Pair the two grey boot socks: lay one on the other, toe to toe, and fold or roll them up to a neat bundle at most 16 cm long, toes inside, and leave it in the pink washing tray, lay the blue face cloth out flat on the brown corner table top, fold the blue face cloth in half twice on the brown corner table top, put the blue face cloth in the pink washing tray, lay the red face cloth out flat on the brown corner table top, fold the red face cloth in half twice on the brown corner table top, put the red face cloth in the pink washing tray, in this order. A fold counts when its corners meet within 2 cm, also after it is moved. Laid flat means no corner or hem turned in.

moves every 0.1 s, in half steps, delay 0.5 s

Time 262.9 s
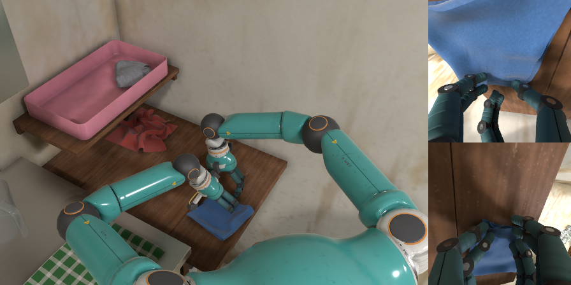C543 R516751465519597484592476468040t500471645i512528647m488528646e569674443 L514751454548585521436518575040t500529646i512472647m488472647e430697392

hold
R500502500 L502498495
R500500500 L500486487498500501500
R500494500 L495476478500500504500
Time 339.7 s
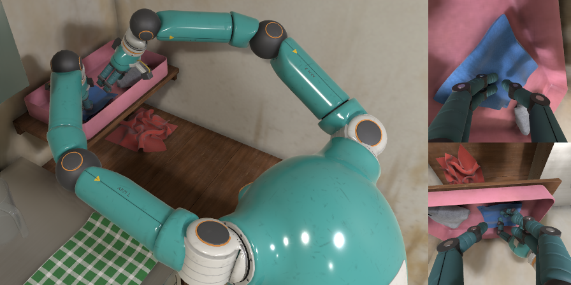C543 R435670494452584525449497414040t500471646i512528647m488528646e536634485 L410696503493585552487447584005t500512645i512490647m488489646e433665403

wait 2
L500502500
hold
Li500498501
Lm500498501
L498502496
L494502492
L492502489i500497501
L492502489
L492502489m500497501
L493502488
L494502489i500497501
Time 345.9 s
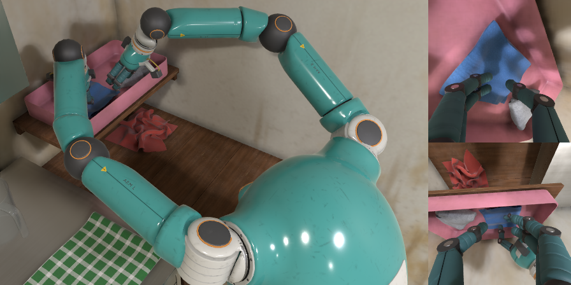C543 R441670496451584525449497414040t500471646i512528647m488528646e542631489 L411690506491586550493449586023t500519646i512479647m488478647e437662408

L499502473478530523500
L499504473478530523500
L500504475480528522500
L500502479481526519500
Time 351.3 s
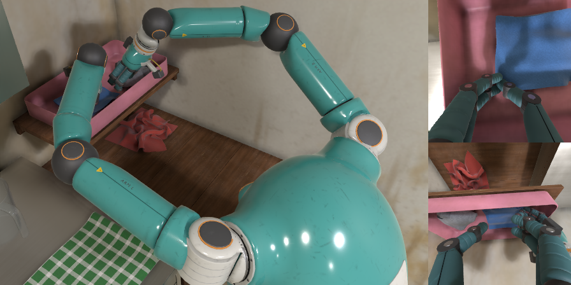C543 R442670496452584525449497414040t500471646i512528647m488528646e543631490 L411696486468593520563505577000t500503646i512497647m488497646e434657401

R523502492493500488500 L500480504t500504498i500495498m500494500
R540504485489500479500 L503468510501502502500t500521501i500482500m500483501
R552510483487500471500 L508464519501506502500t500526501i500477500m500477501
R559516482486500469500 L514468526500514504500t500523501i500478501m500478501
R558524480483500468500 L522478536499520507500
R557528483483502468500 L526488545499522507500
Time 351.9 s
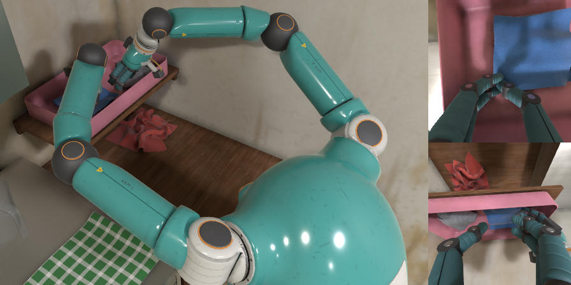C543 R443670496454586524449497414040t500471646i512528647m488528646e543630490 L411695487468593520563505577000t500502645i512498647m488498646e434656402

R556530481485500467500 L531498554500522504500t500502500
R548526483488500473500 L534506554500516504500
R535520488490500481500 L533516553
R524514494492500486500 L527520547
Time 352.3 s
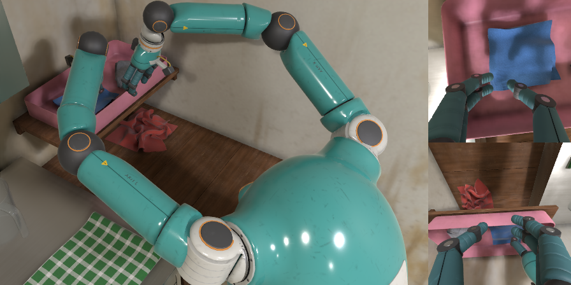C543 R453672492470594516449498414040t500471646i512528647m488528646e544630490 L413689490468592522567506574029t500524646i512478647m488478646e437654405

R516512496495500491500 L523518538
R510508497497500495500 L515510524
L505504509
hold
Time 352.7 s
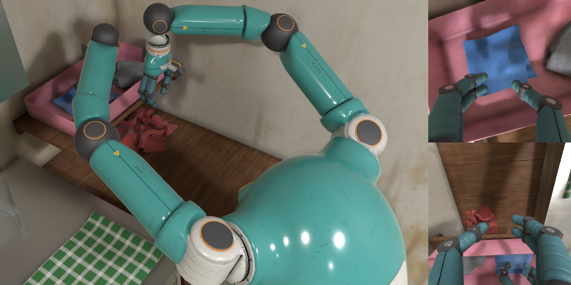C543 R467679487494600504448500415040t500471646i512528647m488528646e544632491 L420688503468591526578510562040t500529646i512472647m488472646e447653416

hold
L500502500
hold
hold
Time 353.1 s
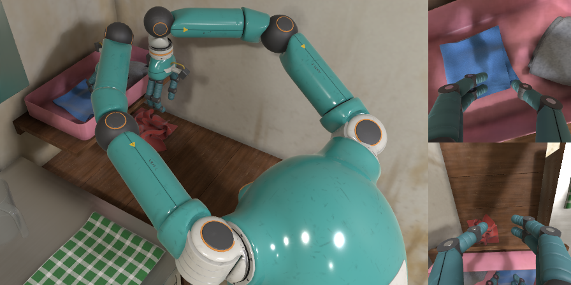C543 R470681486500600500448500414040t500471646i512528647m488528646e544633492 L425692509467591526577510562040t500529646i512472647m488472646e452654421

hold
L501500502
hold
hold
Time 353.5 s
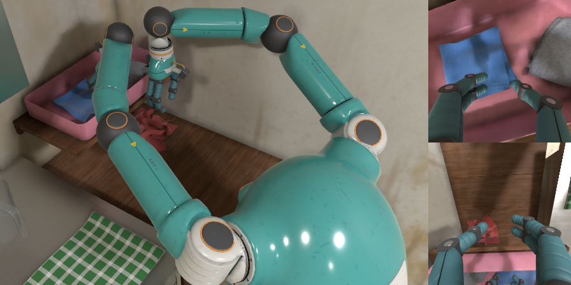C543 R470681486500600500448500415040t500471646i512528647m488528646e544633492 L425692510467591526577510562040t500529646i512472647m488472646e452655421

hold
L497510504
L494518506
L496522505
L499518503
L501512502
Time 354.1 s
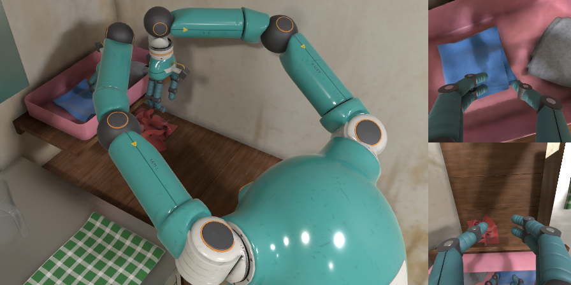C543 R470681486500600500448500415040t500471646i512528647m488528646e544633492 L425692510467591526577510563040t500529646i512472647m488472646e453655422

L500504500
hold
hold
L500502500
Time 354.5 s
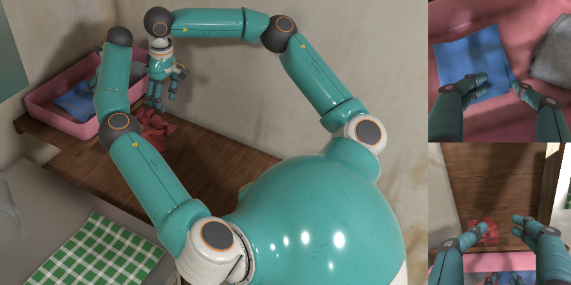C543 R470681486500600500448500415040t500471646i512528647m488528646e544633492 L424695511467591526577510563040t500529646i512472647m488472646e453656422

L500504500
hold
L500506500
hold
Lm500500501
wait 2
L500506500500500500500
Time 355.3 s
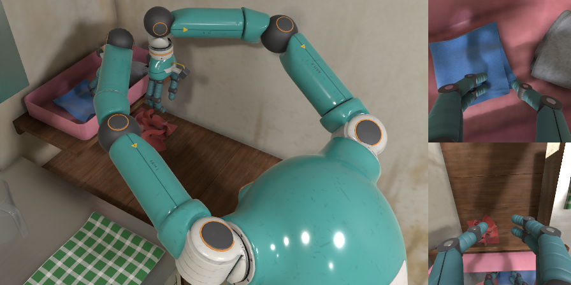C543 R470681486500600500448500415040t500471646i512528647m488528646e544633492 L424696511467591526578510562041t500529646i512472647m488471646e452657422

L500506500497498504500
L501504502496496505500
L501506502496496505500
L498506501496496505500
hold
Lt500502500
Lm500501500
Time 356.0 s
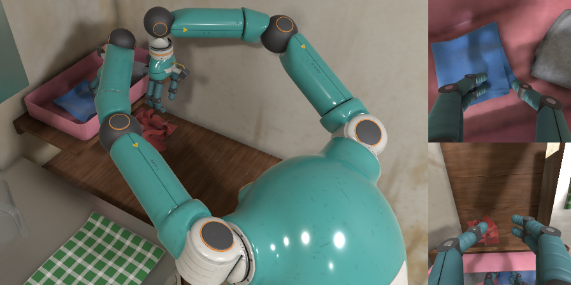C543 R470681486500600500448500415040t500471646i512528647m488528646e544633492 L424696511465590525577512563040t500529645i512472647m488471647e453657423

hold
Lt500502501
hold
hold
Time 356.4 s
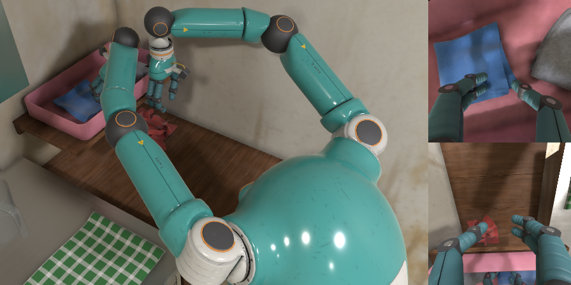C543 R470681486500600500448500415040t500471646i512528647m488528646e544633492 L424696511463590523575515564040t500529645i512472647m488471647e456657425

Lm500501499
L497506499500500500500
Lt500503501
L498506501500500500500
L498506501m500499500
L498506501500500500500
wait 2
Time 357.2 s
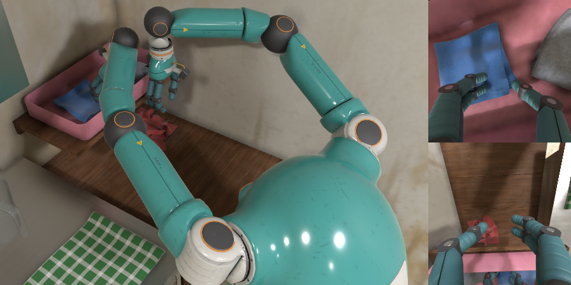C543 R470681486500600500448500415040t500471646i512528647m488528646e544633492 L424696511463590523576515564040t500529645i512472647m488472646e455657424

hold
hold
hold
L498508501499502498500
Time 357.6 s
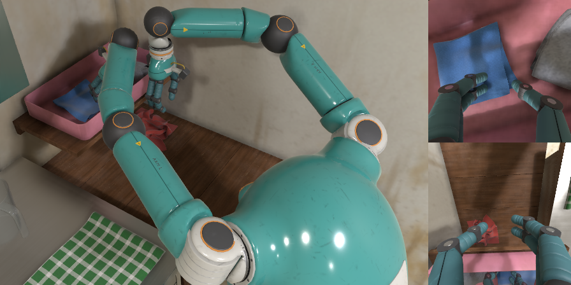C543 R470681486500600500448500415040t500471646i512528647m488528646e544633492 L424696511463590524576514564040t500530645i512472647m488472646e455657424

hold
Lt500503501
L498506501500500500500
hold
Lm500500501
L498508501
hold
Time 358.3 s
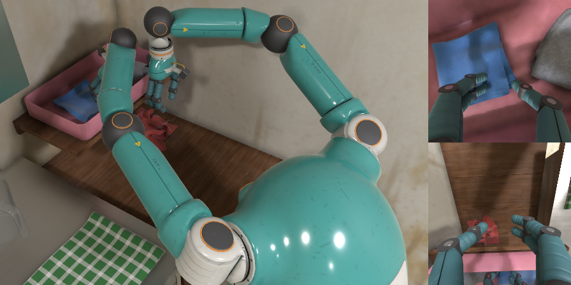C543 R470681486500600500448500415040t500471646i512528647m488528646e544633492 L424696511464590524576513563040t500529645i512472647m488472646e454657423

Lt500503501
Lm500499500
hold
hold
L498508501500500500500
hold
L498506501501500497500t500504501
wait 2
L498508501
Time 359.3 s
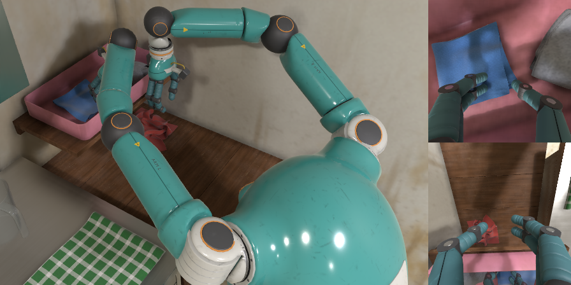C543 R470681486500600500448500415040t500471646i512528647m488528646e544633492 L424696511465590525577513563040t500529646i512472647m488472647e454657423

hold
Lt500502500
hold
hold
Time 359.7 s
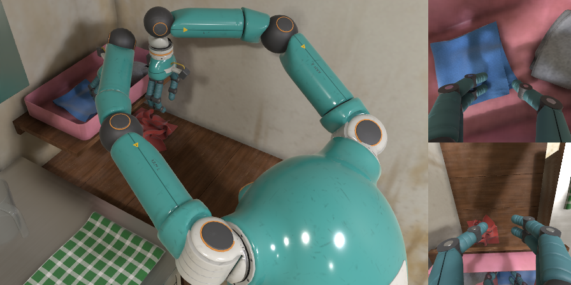C543 R470681486500600500448500415040t500471646i512528647m488528646e544633492 L424696511466590526577511563041t500530646i512472647m488471647e453657423

Lt500495500i500506500m500505500
L500506500498500501500
L498506501497500504500t500495500
L498508501497498504500t500494500i500506500m500505500
L498508501497498504500t500495500i500506500m500505500
L498506501497498504500t500495500i500506500m500505500
L500506500496496505500t500495500i500506500m500505500
L500508500496496505500t500495500i500506500m500505500
L500508500494496506500t500495500i500506500m500505500
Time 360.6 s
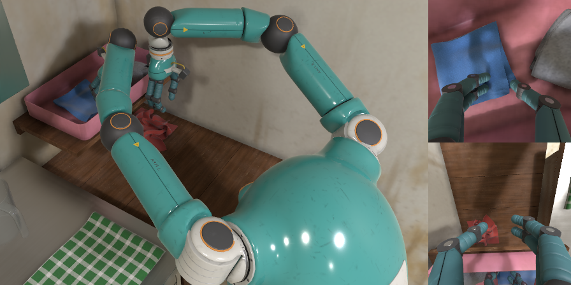C543 R470681486500600500448500415040t500471646i512528647m488528646e544633492 L424696511465590525577513563034t500526646i512477647m488474647e454657423

L498506501493496508500t500495500i500506500m500505500
L498506501495496507500t500495500i500506499m500506500
L497506499496496505500t500496500i500507499
Lt500496500i500506499m500506499
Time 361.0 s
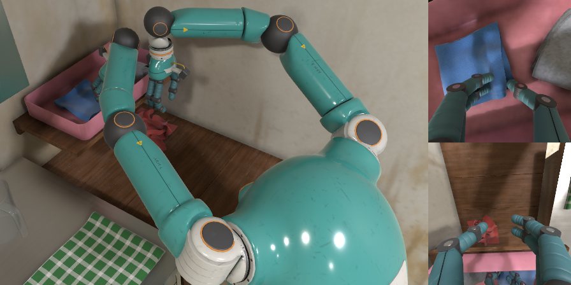C543 R470681486500600500448500415040t500471646i512528647m488528646e544633492 L424696511461590522575516564023t500521645i512483647m488478647e456657424

L498506501t500496500i500506499m500506499
Lt500495500i500505500m500506500
Lt500495500i500505500m500506500
L501508502t500494500i500506500m500501500
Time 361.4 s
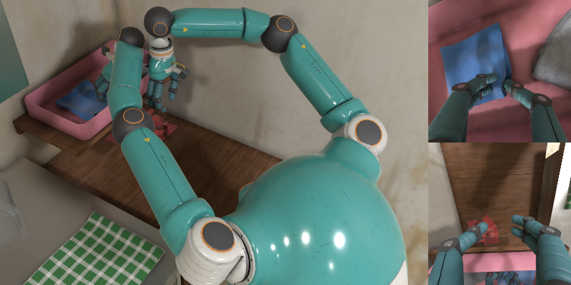C543 R470681486500600500448500415040t500471646i512528647m488528646e544633492 L424696511457588518572522565012t500515645i512489647m488482647e459657427

Lt500498499i500504499m500503499
Lt500491496i500508496m500509497
Lt500485492i500514493m500515495
Lt500480490i500517491m500518493
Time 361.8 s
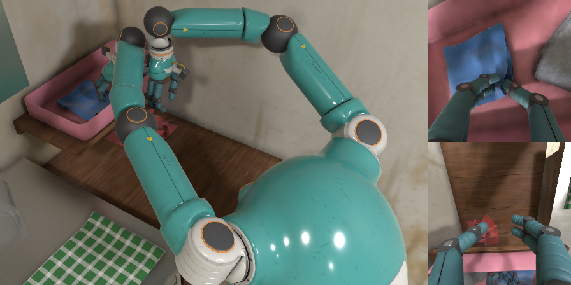C543 R470681486500600500448500415040t500471646i512528647m488528646e544633492 L424696511456588517572524566005t500512646i512494647m488485647e461657428

Li500517492
hold
hold
L497496499506498490500
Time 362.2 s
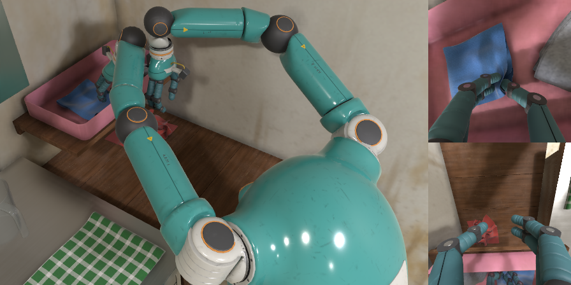C543 R470681486500600500448500415040t500471646i512528647m488528646e544633492 L424696511455588517571524566004t500510646i512494648m488485647e461657428

L493490495515496481500t500480490i500518491m500516494
L486482491519494476500t500479489i500519491
L483472486520494473500
L484462483523496474500
L483458482521496475500
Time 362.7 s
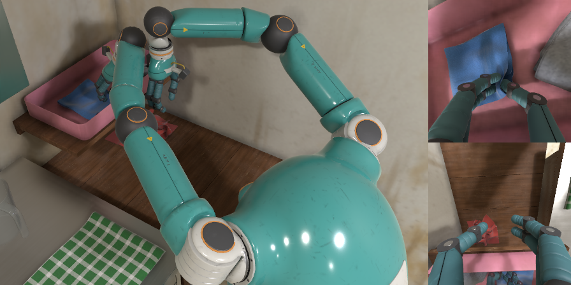C543 R470681486500600500448500415040t500471646i512528647m488528646e544633492 L424696511456588517572523566001t500510646i512494648m488488646e461657428

L480458479519494476500
L480458479519494476500
L481458478519496476500
L482460480517496477500
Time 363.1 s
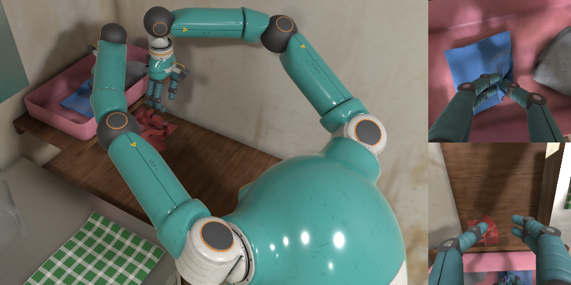C543 R470681486500600500448500415040t500471646i512528647m488528646e544633492 L422691509472592528571500571000t500509646i512494648m488491646e452655422

L485468485513496482500
L490476490511498487500
L494488494
L497498499501500497500
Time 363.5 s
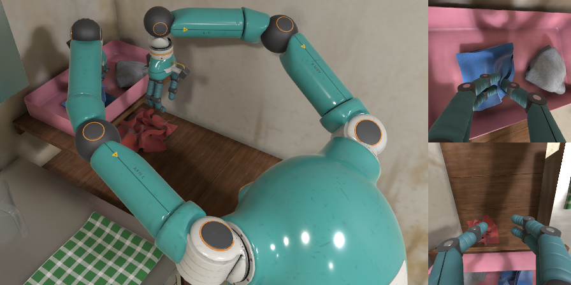C543 R470681486500600500448500415040t500471646i512528647m488528646e544633492 L418682505487590541566477572000t500509646i512494648m488491646e443653412

hold
hold
hold
hold
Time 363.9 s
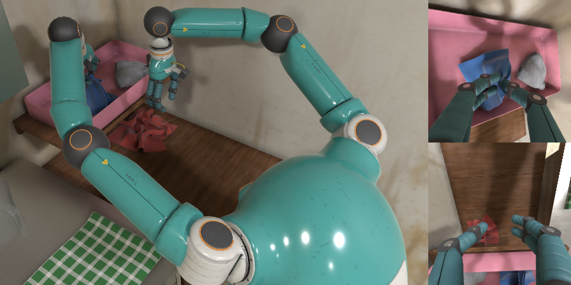C543 R470681486500600500448500415040t500471646i512528647m488528646e544633492 L415675502497587550560462570000t500509646i512494648m488491646e439652407

hold
hold
hold
hold
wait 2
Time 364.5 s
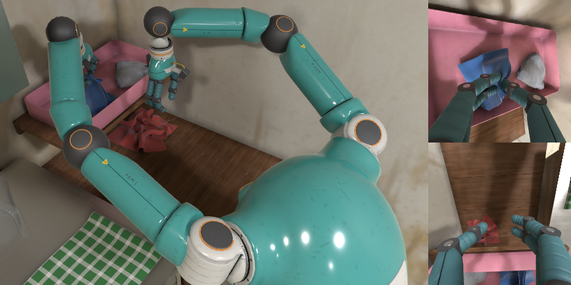C543 R470681486500600500448500415040t500471646i512528647m488528646e544633492 L415675502497587550560462570000t500509646i512494648m488491646e439652407

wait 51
L502478495504498503500
L504454491508498507500
L507434487512498509500
L510424485515496510500
L511418483516496512500
L512422480514496513500
L520426473514496513500
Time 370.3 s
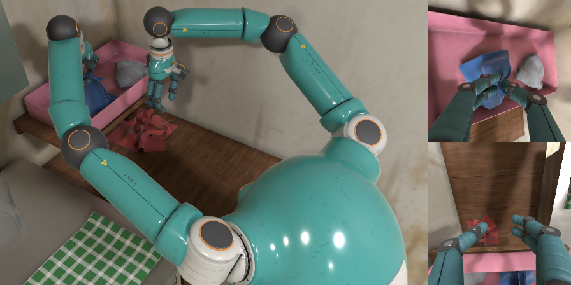C543 R470682486500600500448500415040t500471646i512528647m488528646e544633492 L416672501495586551560461570000t500509646i512494648m488491646e438652406

L529432466515496515500
L536436460513496516500
L538442457511496517500
L543454450508498514500
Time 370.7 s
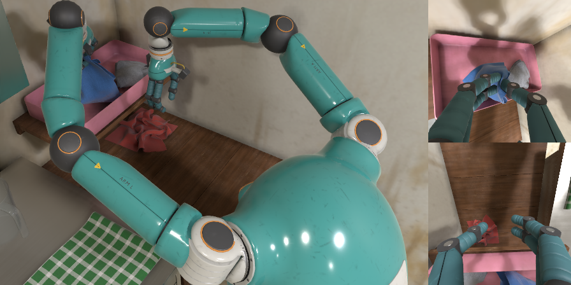C543 R470681486500600500448500415040t500471646i512528647m488528646e544633492 L417655498487579560562460567000t500509646i512494648m488491646e436646399

L546468441504498512500
L546488437499500507500
L544506433496504505500
L543518432492506502500
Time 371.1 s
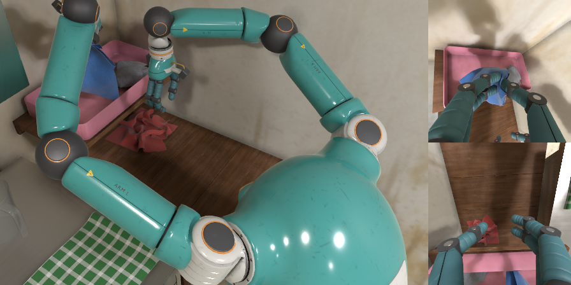C543 R470681486500600500448500415040t500471646i512528647m488528646e544633492 L424640490476570567565460565000t500509646i512494648m488491646e433641390

L541524433489506501500
L539530438487506498500
L535538447486504494500
L526546459484504491500
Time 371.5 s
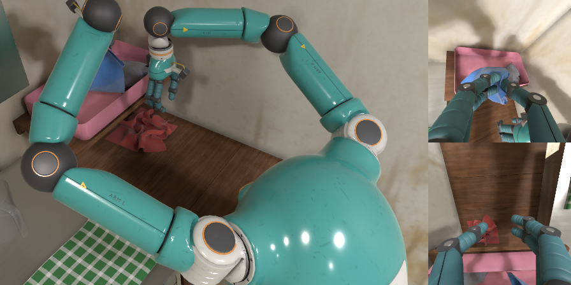C543 R470681486500600500448500415040t500471646i512528647m488528646e544633492 L434634477470566569567464564000t500509646i512494648m488491646e431638380

L515550474484504488500
L509544484486502487500
L508534489488502491500
L506518494
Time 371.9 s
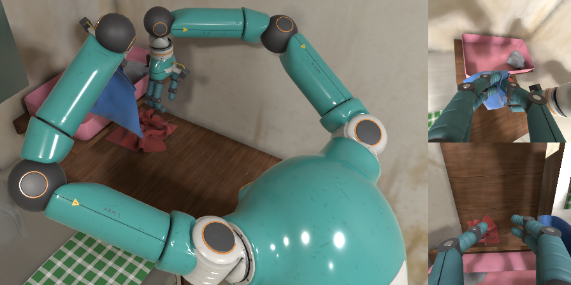C543 R470681486500600500448500415040t500471646i512528647m488528646e544633492 L443640463472571565570469564000t500509646i512494648m488491646e429638370

hold
hold
hold
hold
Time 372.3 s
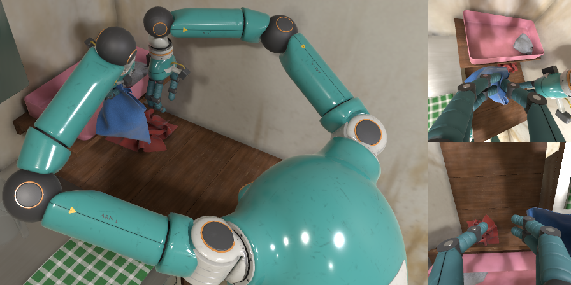C543 R470681486500600500448500415040t500471646i512528647m488528646e544633492 L446650457480580557569470566000t500509646i512494648m488491646e427641366

hold
L498498501
hold
hold
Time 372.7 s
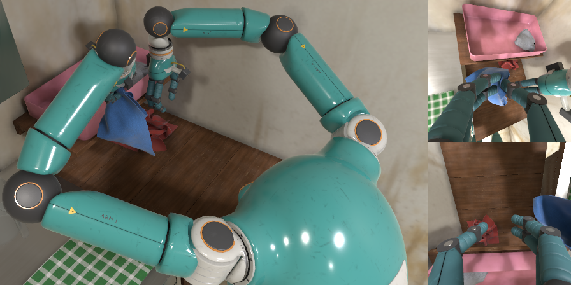C543 R470681486500600500448500415040t500471646i512528647m488528646e544633492 L447652456481581556569471566000t500509646i512494648m488491646e427642366

hold
hold
hold
hold
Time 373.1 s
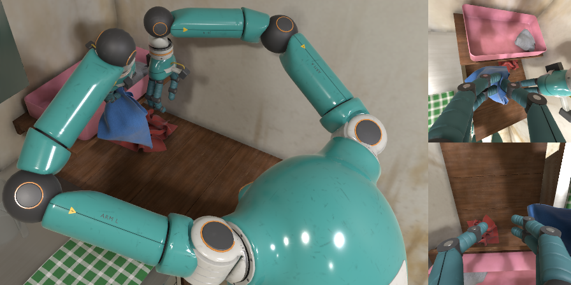C543 R470681486500600500448500415040t500471646i512528647m488528646e544633492 L446652456481581556569471566000t500509646i512494648m488491646e427642366

hold
hold
hold
hold
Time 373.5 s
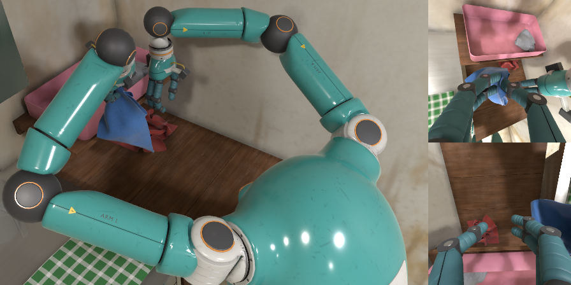C543 R470681486500600500448500415040t500471646i512528647m488528646e544633492 L446652456481581556569471566000t500509646i512494648m488491646e427642366

hold
hold
hold
hold
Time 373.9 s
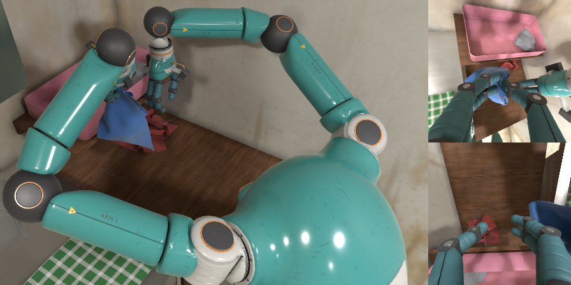C543 R470681486500600500448500415040t500471646i512528647m488528646e544633492 L446652456481581556569471566000t500509646i512494648m488491646e427642366

hold
hold
hold
hold
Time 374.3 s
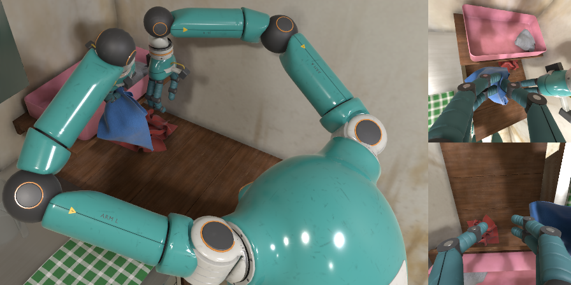C543 R470681486500600500448500415040t500471646i512528647m488528646e544633492 L446652456481581556569471566000t500509646i512494648m488491646e427642366

hold
B499501498
B497505491
B494512480
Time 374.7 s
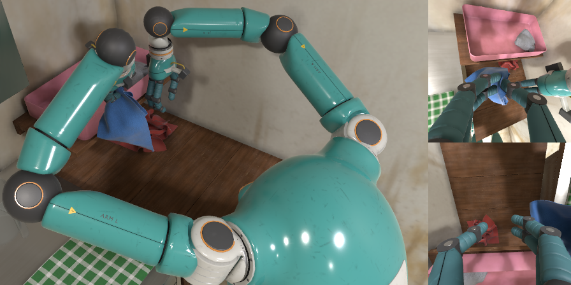C543 R470681486500600500448500415040t500471646i512528647m488528646e544633492 L446652456481581556569471566000t500509646i512494648m488491646e427642366

B490519468
B486524458
B484529451
B483532445
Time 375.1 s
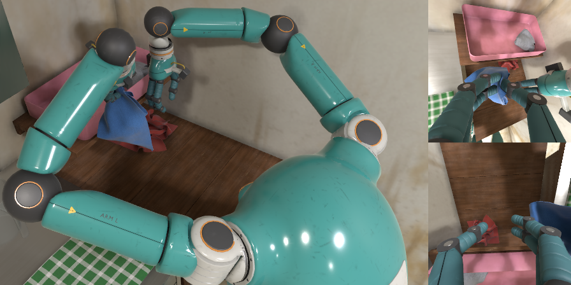C543 R471682486500600500448500415040t500471646i512528647m488528646e544633492 L447652457481581556569471566000t500509646i512494648m488491646e427642367

B482534442
B482534441
B482533443
B484530448
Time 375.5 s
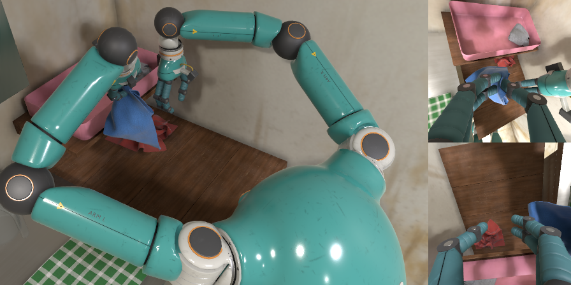C543 R478681485500600500439500421040t500471646i512528647m488528646e550633484 L451652458487581558576471558000t500509646i512494648m488491646e423642370

B486526455
B488521464
B492515474
B496508485
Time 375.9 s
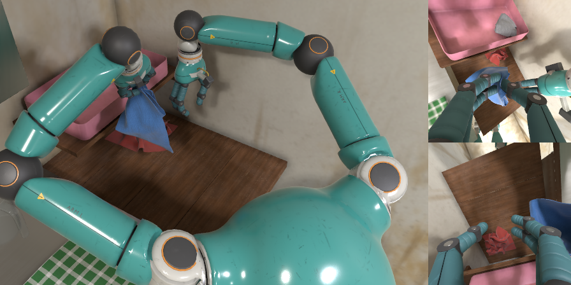C543 R490681482500600500426500433040t500471646i512528647m488528646e561633468 L459652460497581559585471544000t500509646i512494648m488492646e415642378

hold
hold
hold
hold
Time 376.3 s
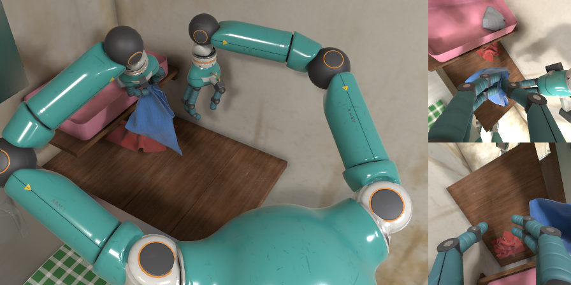C543 R498681478500600500418500443040t500471646i512528647m488528646e568633454 L465652460505581559590471532000t500509646i512494648m488492645e411642386

hold
hold
hold
hold
